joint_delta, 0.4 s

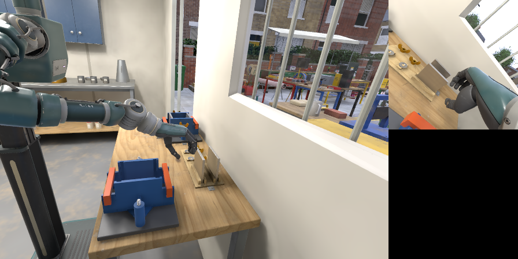R joints 25 72 -48 109 14 -34 55, 559 -318 154, 37 -9 -92, 92 17 35, 33, tips 16 23 125, 21 71 125, 4 71 125, -12 71 122, -28 73 109. Torso joints 829. Base. Camera 437 -885 478, 24 89 -38, 97 -24 6

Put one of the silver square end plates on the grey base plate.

R679348425332659470339499t500500500i499500500m500500500r500500500l500500500 B500500500
